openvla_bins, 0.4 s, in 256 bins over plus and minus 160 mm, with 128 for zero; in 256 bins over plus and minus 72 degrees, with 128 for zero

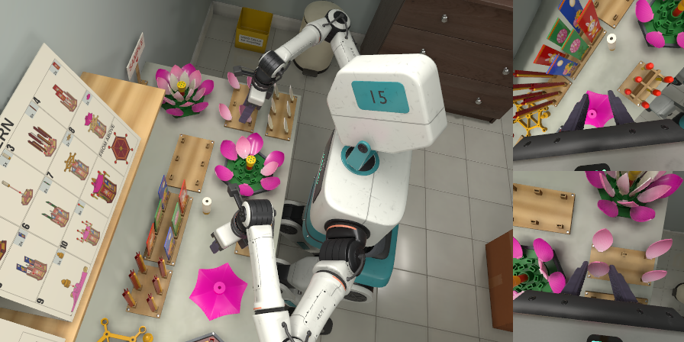R -40 -199 1476, -32 43 84, 17 -85 50, 50. L -90 194 1166, -35 39 85, 78 -37 50, 46. Base. Camera 1265, 12 -48 -87

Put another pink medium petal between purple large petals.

122 148 51 128 126 129 81 128 128 128 128 128 128 92 128 128 128
